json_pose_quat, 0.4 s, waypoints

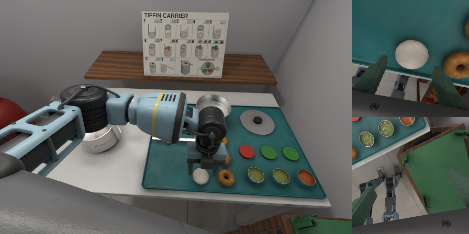R 368 -342 317, 0 -1 -100, 0 -100 1, 110. L 393 -9 57, -20 -4 -98, 22 -98 0, 68. Base. Head 16 49. Camera 178 21 572, 63 18 -76, 27 -96 0
{"right": {"position": [0.368, -0.342, 0.317], "rotation": [0.003, 1.000, 0.000, 0.000], "gripper": 0.110}, "left": {"position": [0.393, -0.009, 0.057], "rotation": [0.011, 0.988, 0.110, -0.104], "gripper": 0.068}, "base": [0.000, 0.000, 0.000], "head": [0.275, 0.863]}

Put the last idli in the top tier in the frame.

{"right": {"position": [0.367, -0.342, 0.317]}, "left": {"position": [0.393, -0.010, 0.025], "rotation": [0.012, 0.988, 0.110, -0.103]}, "head": [0.274, 0.863]}
